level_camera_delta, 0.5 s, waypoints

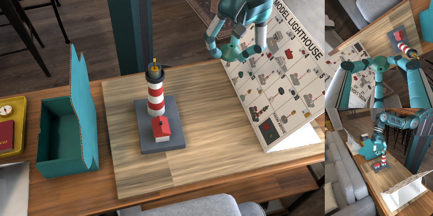R 147 401 456, 0 100 4, -68 -3 73, 39, tips 0 -24 153, 28 16 153, -23 13 152. Base. Camera 792, 0 80 60, 100 1 0

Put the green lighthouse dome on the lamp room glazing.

R337569594496464499485t500510496i487494495m513493494 B500500500
